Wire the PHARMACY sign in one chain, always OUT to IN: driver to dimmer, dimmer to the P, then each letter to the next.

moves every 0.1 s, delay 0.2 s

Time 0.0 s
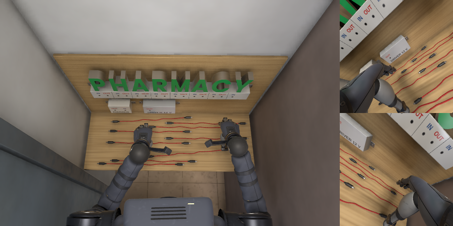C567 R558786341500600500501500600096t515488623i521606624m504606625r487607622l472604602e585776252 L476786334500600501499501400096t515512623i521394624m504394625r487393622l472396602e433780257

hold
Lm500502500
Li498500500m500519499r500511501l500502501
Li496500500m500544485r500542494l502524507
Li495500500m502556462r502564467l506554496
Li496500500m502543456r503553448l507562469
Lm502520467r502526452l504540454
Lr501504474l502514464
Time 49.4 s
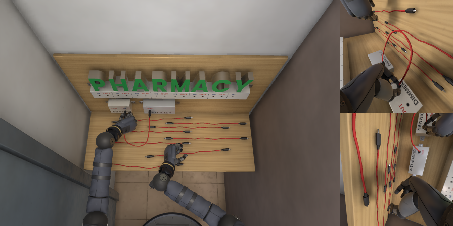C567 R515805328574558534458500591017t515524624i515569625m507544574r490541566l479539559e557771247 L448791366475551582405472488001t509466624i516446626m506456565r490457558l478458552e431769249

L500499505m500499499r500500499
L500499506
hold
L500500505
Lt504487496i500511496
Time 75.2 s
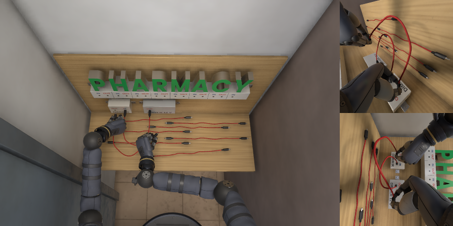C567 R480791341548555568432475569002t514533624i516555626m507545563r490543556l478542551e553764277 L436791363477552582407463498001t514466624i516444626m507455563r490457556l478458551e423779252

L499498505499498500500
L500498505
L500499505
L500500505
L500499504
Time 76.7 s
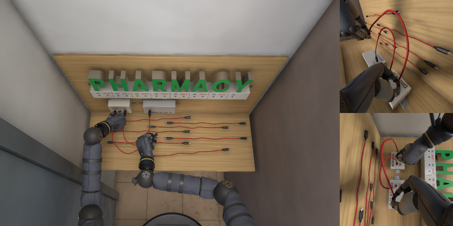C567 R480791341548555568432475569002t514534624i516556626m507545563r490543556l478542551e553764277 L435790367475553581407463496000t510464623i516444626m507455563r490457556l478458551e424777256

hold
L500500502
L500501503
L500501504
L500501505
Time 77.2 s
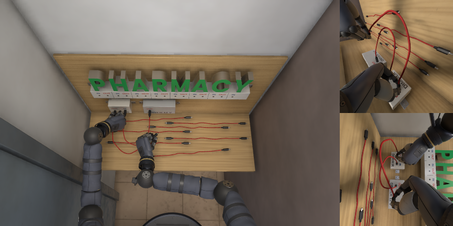C567 R480791341548555568432475569002t514534624i516556626m507545563r490543556l478542551e553764277 L435790368475553581407463496000t512465624i517445626m507455563r490457556l478458551e424777256

L500500505
L500500505
hold
hold
hold
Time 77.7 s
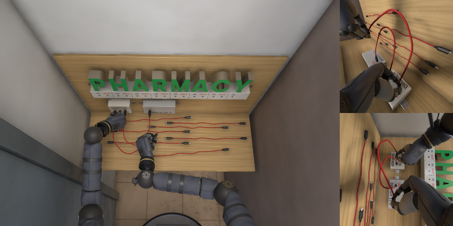C567 R480791341548555568432475569002t514534624i516556626m507545563r490543556l478542551e553764277 L436790368475553581407463496000t515465624i517445626m507455563r490457556l478458551e424776257

L500500502t502487496i501512495
L500500501500500500500t499500500i500501500
L500500500t500501500i500498500
L500500499t500502500i500497500
L499501495500501500500t500503500i500497500e501502496
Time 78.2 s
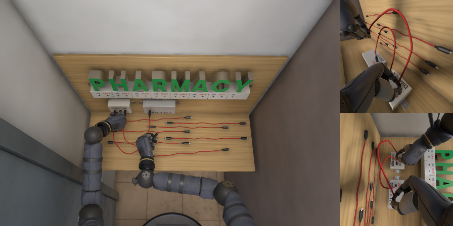C567 R480791341548555568432475569002t514534624i516556626m507545563r490543556l478542551e553764277 L436790368475553581407463496002t515466624i516443626m507455563r490457556l478458551e424777257

L499501491500502500500t500504500i499494500m500500502r500501502l500501501e500503494
L499500490500502500500m500503504r500501504l500500503
L498500492500502501500t501500500i499497499m500500505l500501503
Lm500502506r500501506l501502506
Lm499500507
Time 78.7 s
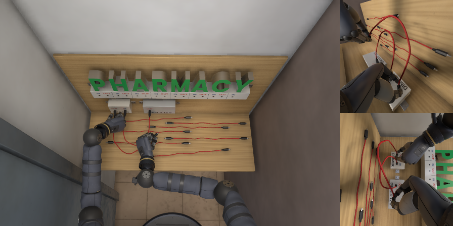C567 R480791341548555568432475569002t514534624i516556626m507545563r490543556l478542551e553764277 L435790365477553582407462499009t514471624i516437626m507457565r490458559l478459553e423778254

L501500500t500499500r500501505
Lm500499504l500500502
Ll500500502
hold
Lt500495500i500504500r500500501
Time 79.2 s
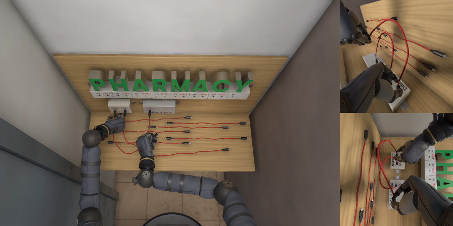C567 R480791341548555568432475569002t514534624i516556626m507545563r490543556l478542551e553764277 L435791364478553582408462499007t515469624i515437625m506457573r490460565l479461559e423778253

hold
Lt500495500i501504500
Lt500495500i501505500
Lt500496500
Rt501509497i502491497 Lt500495500i500505500
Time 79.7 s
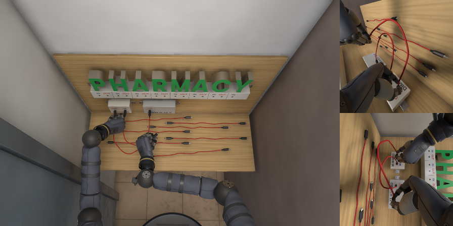C567 R480791341548555568432475569002t514534624i516556626m507545563r490543556l478542551e553764277 L435791364478553582408462499000t515464624i516441625m507456574r490460566l479461560e423778253

L500499501t500501500i500505500
L500499502t500495498i500505498r500500499l500500499
L499499503t501487496i502512496m500500497r500500497l500500497
L499499504t501480493i503517493l501500497
L499499505t501480493m500500497r500500497
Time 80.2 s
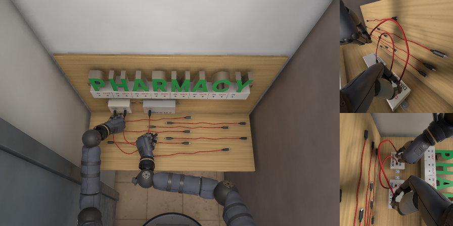C567 R480791341548555568432475569002t514534624i517556626m507545563r490543556l478542551e553764277 L435790365478553582408462499000t516462625i516445626m507456573r490460565l478461559e423778254

L499499506i503518493m500500497r500500497l501499497
L499499506m500500497
Lm500500497r500500497
Lm500500497r500500497l500500498
hold
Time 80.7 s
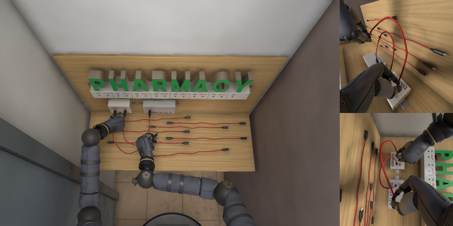C567 R480791341548555568432475569002t514534624i517556626m507545563r490543556l478542551e553764277 L435790365478553582408462500000t516460624i516445626m507456568r491460561l479460555e423777255

Lm500500497r499499497l500500498
L500500503t501483494i503517493m500500497l500499498
L500500501t501484495i503516494
L500500499t501485495i503515494m500499498r500499499
L500500498i503514495l500499499
Lr500499499
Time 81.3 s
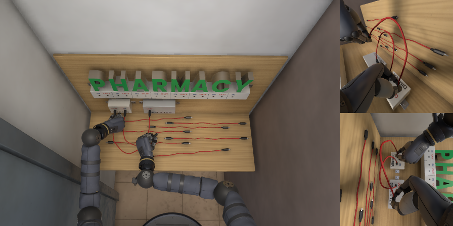C567 R480791341548555568432475569002t514534624i517556626m507545563r490543556l478542551e553764277 L435790365478553582408462499000t516461625i517445626m507456564r490459557l478459552e423777254

Lt500486495r500499499
Li501514495r500499499
hold
hold
L500500499
hold
L500500498
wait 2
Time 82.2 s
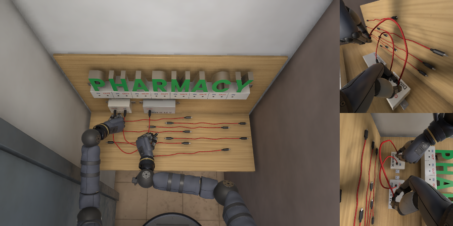C567 R480791341548555568432475569002t514534624i517556626m507545563r490543556l478542551e553764277 L435790365478553582408462499000t515461625i517444626m507455563r490457556l478458551e423777254

hold
Le506502500
Le515505501
Le521506502
Rt502510497 L501499498
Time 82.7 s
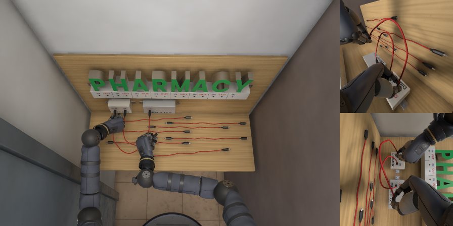C567 R480791341548555568432475569002t514534624i517556626m507545563r490543556l478542551e553764277 L435790365478553582407462499000t515460625i517444626m507455563r490457556l478458551e425778254

L501499498500500500500e508501501
hold
hold
hold
hold
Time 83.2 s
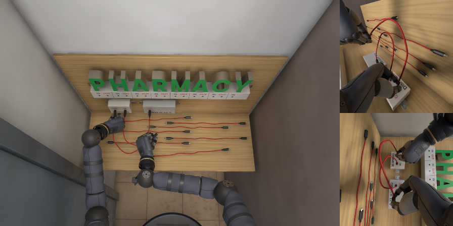C567 R480791341548555568432475569002t514534624i517556626m507545563r490543556l478542551e553764277 L435790365478553582407462499000t515460625i517444626m507455563r490457556l478458551e430779255

L500498498t501491496i501510496m500500501r500500501l500501501
L501497498t501501498i500500498m500501506r500503503l501501504
L501496498t500509499i498493499m499501509r500502506l501502507
L504491492t500510500i498491499m500501505r500501509l500501505
L505486484t500510501i498490500m500500502r500500507l500501502
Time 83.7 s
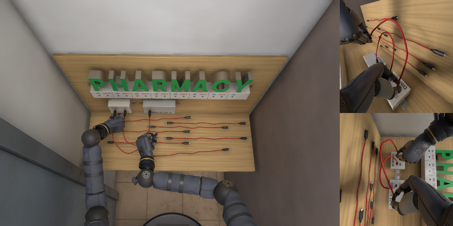C567 R480791341548556568432475569002t514534624i517556626m507545563r490543556l478542551e553764277 L435790364478553582407462499000t515463624i516443625m507456568r490460559l479460554e430779255

L503487471500499500500t500505501i499495501m500500502l500500502
R499499500 L499493459500496500500t500501500e501513467
R493493501500497500500e499492508 L493506455501490500500i500501500e499515454
R486486502499493499500e498483516 L489517457501484501500m500500502l500500501e498513447
R477479504497489498500e494480517 L486524461501482501500e498509446
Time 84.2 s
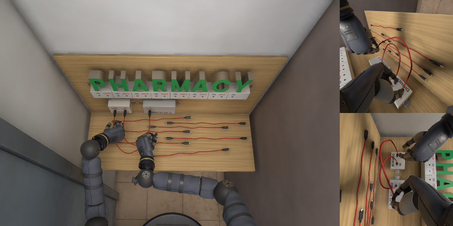C567 R479790341547555569431475568002t514534624i517556626m507545563r490543556l478542551e553763278 L435786348472553580408462493011t515471624i515434626m506456572r490460566l478460558e429784240

R470473505497487497500e490480515 L486526464502481501500e500505447
R466469506497486498500t503510498e488478515 L487527464502481501500l501501501e501502448
R464467506498485499500e487469519 L490528464502482501500e504499452
R465466506499486500500t503510497i501490497e487467518 L501529468500487503500e503497460
R465465506500487501500t500507498i501491497 L515526475500494505500e501496471
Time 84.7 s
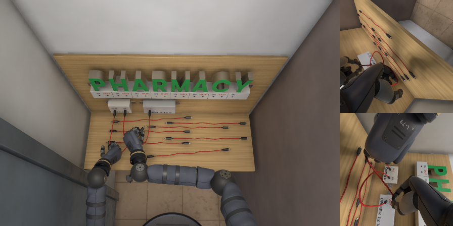C567 R462776344532557576416481550000t516538623i517552625m507545563r490543556l478542551e548750287 L427800327446550568416462461011t515471624i515433626m507456574r490460566l479461560e429787212

R466466506501488504500t500508497i501490496e487473511 L531515490501497502500e500498489
R473473506501490505500t499500502i499500501m499499512r500498510l501497509e492475510 L534505501502499499500e501501503
R487487504t500501501 L519500504e501501505
R498497501500498501500t500502501r500498509 L505500501e499500502
Ri500498500m500500503
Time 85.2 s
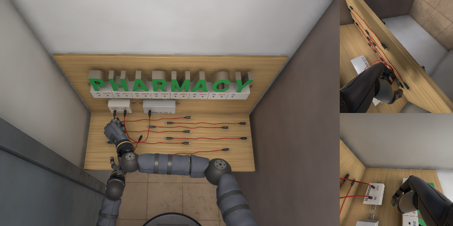C567 R447761347515557581409477534000t515539624i517552626m506543571r490541563l479539557e542737293 L439807322440547565420461455011t515471624i515435625m507456574r490460566l479461560e430786206

Rt501507498i502492498m500500499r500500499l500501499 Li500501500
Rt501505498i501494498m501500497r500500497l500500498
R500500500l500500497
Rm500500497r500500498l501500498
R507502498499500502500t500502499i500499499m500500499 L500494500
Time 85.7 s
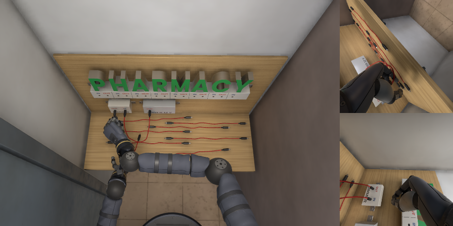C567 R447761347514557581409476533000t515539624i517551625m507544572r490540563l479539558e542737293 L439807321441547565420461455010t515471624i515435625m507456574r490460566l479461560e430786206

R517506495498499506500t500494500i499508501m500500501r500500501l500500501 L499485501
R529511493498499509500t500487500i498517500m500500503r500500502l500500502 L499475502
R539515491497498512500t500486500i498517500m500500503 L500468502
R540515490496498513500r500500502l500500502e551521491 L500470498
R535513491497499512500e544517489 L499476492
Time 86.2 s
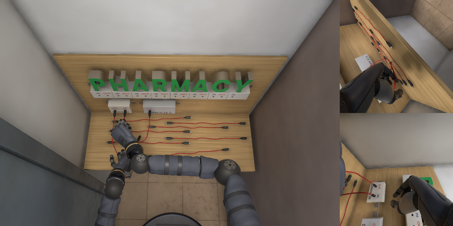C567 R458765344505561579412466532009t515529624i515563625m506544573r490540564l479539558e557745292 L438797322441547565420461456010t515471624i515435625m507456574r490460566l479461560e428786210

R525510493498499508500 L499484490
R517507495498499505500 L499490492
R509504497499500503500 L499495495
hold
R500500501500500500500
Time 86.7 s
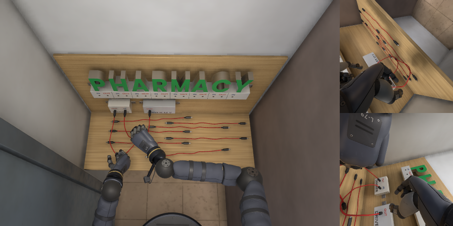C567 R470770340495564576417455532017t515525624i515569625m506544574r490540566l478539559e573751287 L438789318441547565420461456010t515471624i515436625m507456574r490460566l479461560e426786210

hold
R500500500
hold
L500499501
hold
L500500501
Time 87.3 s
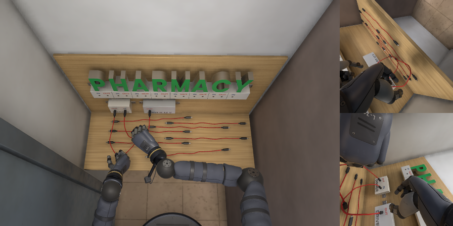C567 R470770341494564576417455532017t515524624i515569625m506544574r490540566l478539559e573751287 L438789318441547565420461455010t515471624i515436625m507456574r490460566l479461560e426786210

hold
hold
hold
Re498510494
Re495524484
Re492532476
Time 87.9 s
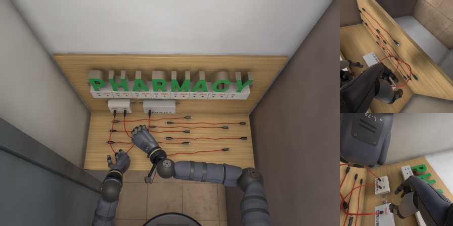C567 R470770341495564576417455532017t515524624i515569625m506544574r490540566l478539559e573752286 L438789319441547565420461455010t515471624i515436625m507456574r490460566l479461560e426786210

Re489532474
Re486531473
R500500500e484529472
Re481526471
Re479524470
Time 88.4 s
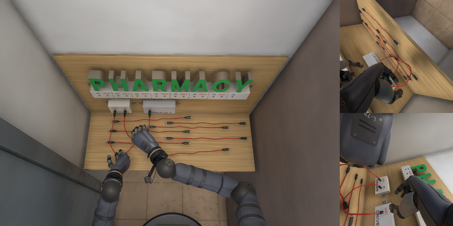C567 R470770341495565576417455532017t515524624i515569625m506544574r490540566l478539559e567769272 L438789319441547565420461455010t515471624i515436625m507456574r490460566l479461560e426786210

Re481519474
hold
hold
hold
R507504499499500503500 L501501495
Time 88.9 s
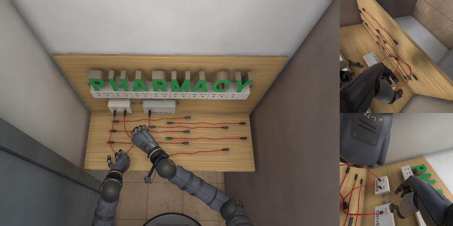C567 R470770341494564576417455532017t515524624i515569625m506544574r490540566l478539559e560776262 L438789319441547565420461455010t515471624i515436625m507456574r490460566l479461560e426786210

R513509498499500505500 L500502489
R519513496498499508500 L501502482e503497480
R522518495498498510500 L501503478
R518529498497498512500 L500509474
R508539502496498513500 L499514472
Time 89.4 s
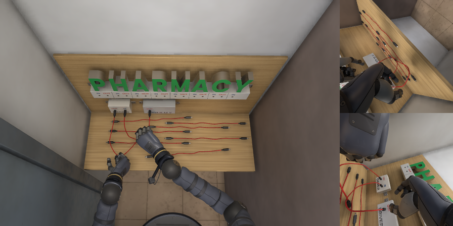C567 R476775340488566575421448533017t515524624i515569625m506544574r490540566l478539559e568779256 L438790313441547565419461456010t515471624i515436625m507456574r490460566l479461560e427784202

R493543506497499511500 L498514477
R482540509498499508500 L498510484
R477536510499499506500 L498506492
R479531511499500504500
R483523508499500503500
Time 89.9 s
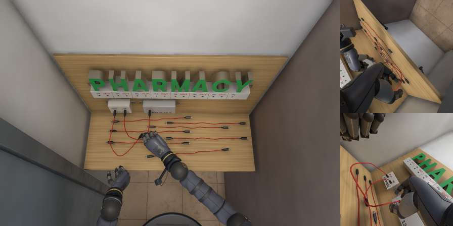C567 R474795342473565571431436533017t515524624i515569625m506544574r490540566l478539559e562784248 L438796301441547565419461456010t515471624i515436625m507456574r490460566l479461560e426779188

R488515504 L501500500
R495507502500500501500
hold
hold
R500500500
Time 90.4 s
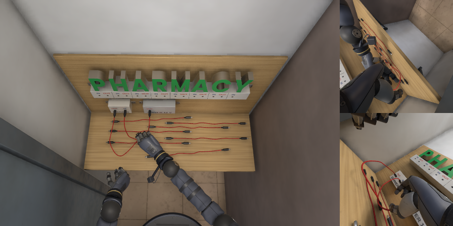C567 R467804345470565570434433534017t515524624i515569625m506544574r490540566l478539559e554784247 L438796301441547565419461456010t515471624i515436625m507456574r490460566l479461560e426779188

hold
R499500503498501498500t500503500i500497500
R497501508495504494500t501515497i502486497m500500498r500500499l500500499e494495511
R495502512494506492500t501504499i501496499m499500500r500500501l501500500e491493515
R495502512495507493500t501515496i502485496m500500498r500500498l501500498e491492517
R496502511495506493500t499494502i499506502m500500501r500500501l500500501e493491517
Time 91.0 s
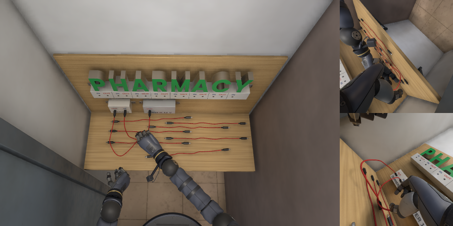C567 R466805347476570568432438539006t515532623i516561624m507544573r490540565l478539559e551782251 L438796301441547565420461456010t515471624i515436625m507456574r490460566l479461560e426780188

R497502510494506493500m500500501e493490518
R496505509494506493500e492488519
R497509510495506493500e491487518
R499511508496504495500e492490514
R500511504498502498500e497495508
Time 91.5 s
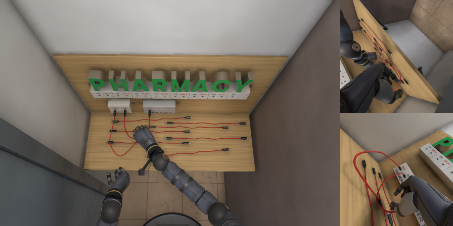C567 R465807353494578562430452553011t515528624i515565626m506544574r490540566l478539560e547776261 L438796301441547565420461456010t515471624i515436625m507456574r490460566l479461560e426780188

R501508501
hold
hold
hold
hold
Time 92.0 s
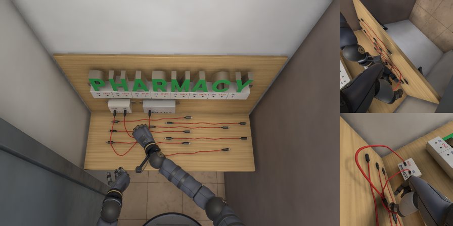C567 R465811354498580560430456556012t515528625i515565626m506544574r490540566l478539560e546775263 L438796301441547565420461456010t515471624i515436625m507456574r490460566l479461560e426780188

R499504497500499499500
R499509494501499499500e502500500
R498512491501499499500e504501500
R497511490501499499500e503501500
R497509491t501500500e502501499
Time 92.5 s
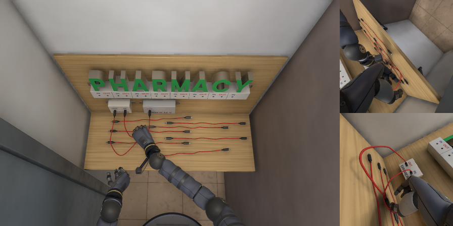C567 R465814353498579561429456555012t514528625i515565626m506544574r490540566l478539560e547775263 L438796301441547565420461456010t515471624i515436625m507456574r490460566l479461560e426780188

R498506493e502500500
R499504496
Rt504497501
hold
Rt506496501
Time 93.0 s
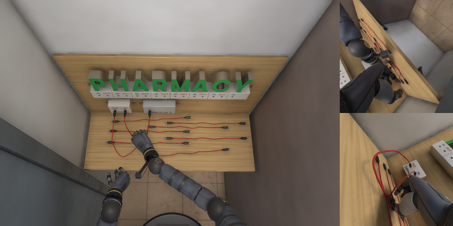C567 R464817349499579561428456554009t512531624i515565626m506544574r490540566l478539560e547775263 L438796301441547565420461456010t515471624i515436625m507456574r490460566l479461560e426780188

Rt504502501i500495500
Rt503504501
Ri501494500e502498503
Rt502504500i500494500
Rt502504500i501494500
Rt502501500i500498499
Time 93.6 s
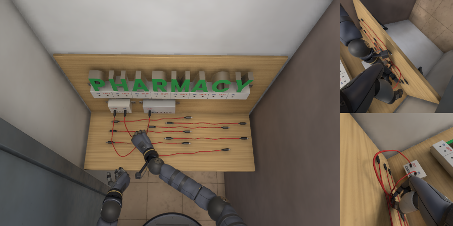C567 R463817349499579561428456555001t513536624i516559626m506544574r490540566l478539560e548774264 L438796301441547565420461456010t515471624i515436625m507456574r490460566l479461560e426779188

Rt502506498i501492497m500500499r500500499l501500499
Rt503512496i502487495m500500497r500500497l501500497
Rt503514495i503484495
Rm500500497r500500497
Rt502504499i501495498m500500497r500500497l501500497
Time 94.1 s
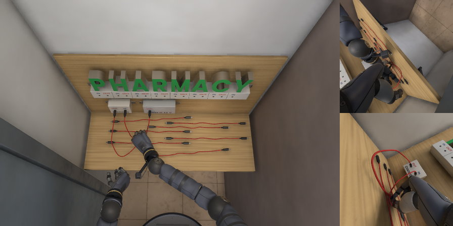C567 R463817349498579561428456555000t514541623i516554625m506544572r490540564l479539558e548774264 L438796301441547565420461456010t515471624i515436625m507456574r490460566l479461560e426779188

Rm500500497
Rm500500497r500501498l500501498
R500501500
Rt501498502i499503501m500500506r500500505l500500505
Rt501500502
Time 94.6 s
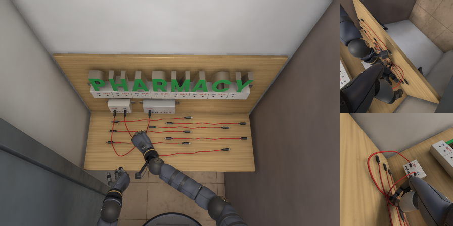C567 R463817349498579561429456555000t513543623i517554624m506544568r490541561l479540555e548774264 L438796301441547565420461456010t515471624i515436625m507456574r490460566l479461560e426779188

hold
Rt502500500i500497499
Rt503505498i502491498m500500498r500500499l500500499
Rm500500497r500500497l500500497
Rt502504499i501493498r500500498l500500498
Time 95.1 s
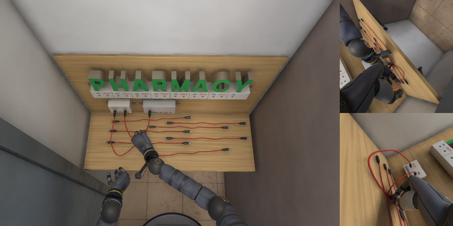C567 R463817349498579561429456555000t513543624i516555625m506544574r490540566l479539560e548774264 L438796301441547565420461456010t515471624i515436625m507456574r490460566l479461560e426779188

R499501500501499497500t502498500i500498499m500500499
R498502500501499494500t501490501i499506500m500500502r500500501l500500501e500494509
R498502500502498490500t502486501i499510500r500500502l500500502e500489516
R497501500503497487500t502485501i499511500e498486518
R497500499503497485500t502488500m500500501e495485518
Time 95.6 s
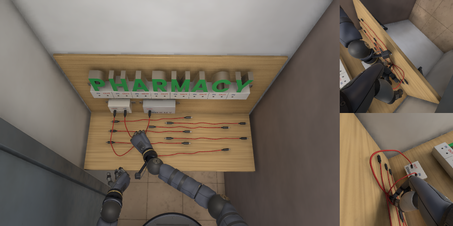C567 R463817349504578563424461552000t514537624i516559625m506544573r490540565l479539558e548772267 L438796301441547565420461456010t515471624i515436625m507456574r490460566l479461560e426780188

R496501499503497484500t502491500i499503500e492484517
R496501499503497484500t502493500e489484515
R497501499503498485500e488487510
R498501499502498486500t501499501i500499500
R498501499502498488500t500508499i501493498m500500499r500500499l500500499
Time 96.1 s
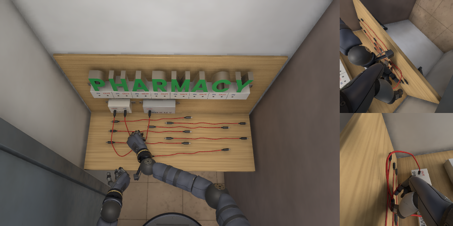C567 R462817349522570568413482546014t515526624i515565625m506544574r490540566l479539559e543764275 L438796301441547565420461456010t515471624i515436625m507456574r490460566l479461560e426780188

R498501499502498491500t501516497i503486496m500500497r500500497l500500497
R499501499501499494500t501521494i503480493l501500497
Rt501513496i502488496m500500497r500500497
Rt500503500i500498500m500500497r500500497l501501498
Rt500491503i498508503m500500497l501501498
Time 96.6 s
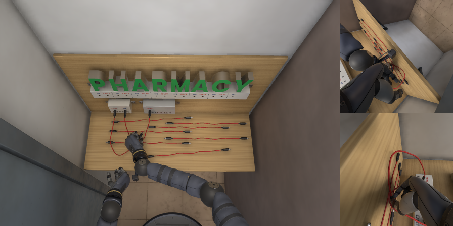C567 R461817349530564571410494544000t515541621i517552621m506544571r490540563l479539557e539762276 L438796301441547565420461456010t515471624i515436625m507456574r490460566l479461560e426780188

Rt500490503i498509503m500500497r500501498l500500498
Rt500493502i499506502m500500499r499501500l499500500
Rt500497501m500499502r499501502l500500502
R500500500i500501501m500499503r500500503l500500503
Rm500500503r500500503
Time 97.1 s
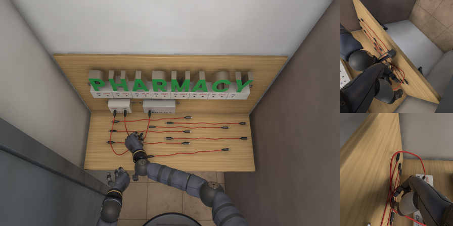C567 R461817349530564570410494544003t515533624i516560625m506544568r490541561l478540555e539762276 L438796301441547565420461456010t515471624i515436625m507456574r490460566l479461560e426780188

Rm500500502
Rm500500502l500500501
Rr500500501
hold
R500503500
R501505500
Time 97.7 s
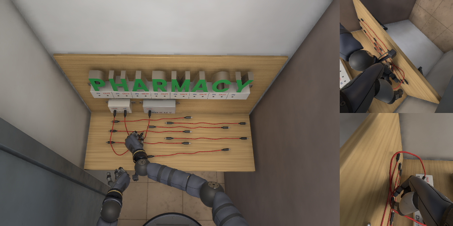C567 R461817349530564570410494544004t515533624i516560625m507543572r490541564l478540558e539762276 L438796301441547565420461456010t515471624i515436625m507456574r490460566l479461560e426780188

R501506501
R500505501
R500504500i500499500
hold
hold
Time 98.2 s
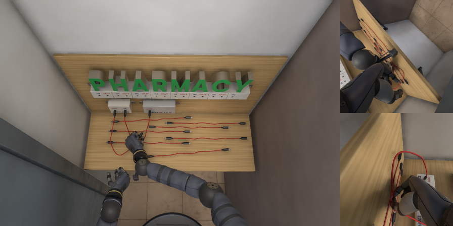C567 R462819350530564571410493544004t513533624i515561626m507543572r490541564l478540558e538762275 L438796301441547565420461456010t515471624i515436625m507456574r490460566l479461560e426780188

Rt502502500i500497499
Rt503507499i501493498m500500499r500500499l501500499
Rt503511497i502488496m500500497r500500497l501500498
Rt503512497i502487496
Rm500500497r500500497l501500498
Rm500500497r500500497l500500498
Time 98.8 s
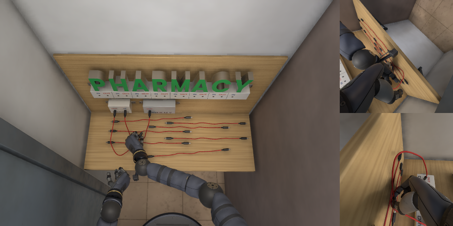C567 R461819350530564571410493544000t513536623i516559625m507543570r490541562l479540556e538762275 L438796301441547565420461456010t515471624i515436625m507456574r490460566l479461560e426780188

Ri502488496m500500497l500500498
Rt503511497m500500497r500500497l500500498
Rm500500497r500501497l500501498
hold
Ri502487496m500500497l500501498
